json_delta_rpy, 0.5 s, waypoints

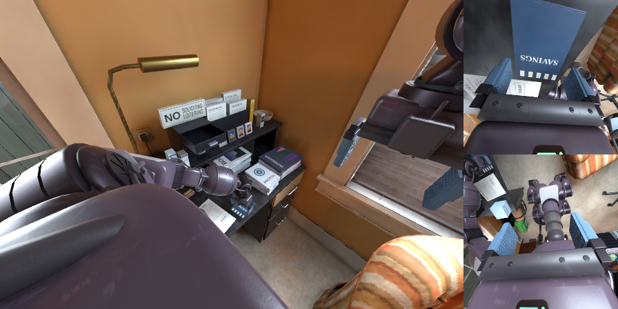R 386 44 617, 0 0 -100, 0 -100 0, 94. L 488 412 42, 0 0 -100, 15 -99 0, 94. Camera 115 65 772, 53 60 -60, 75 -66 0

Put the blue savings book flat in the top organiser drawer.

{"right": {"position": {"x": 0.3, "y": -0.1, "z": 0.3}}, "left": {"position": {"x": 1.8, "y": 4.4, "z": -24.9}}}
